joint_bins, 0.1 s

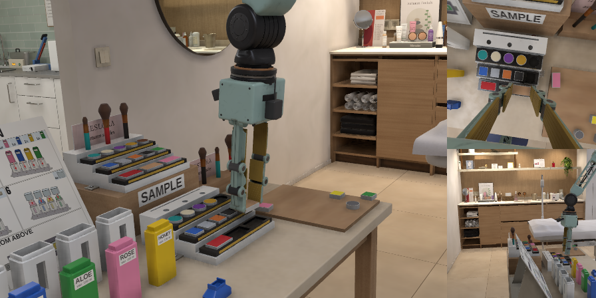R joints 8 29 118 5 28 -13, 697 -79 85, 8 3 -100, 0 -100 -3, 51. Torso joints 36. Camera 93 798 455, 58 -77 -25, -81 -59 -5

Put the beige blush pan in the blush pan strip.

125 128 132 132 123 128 58 128
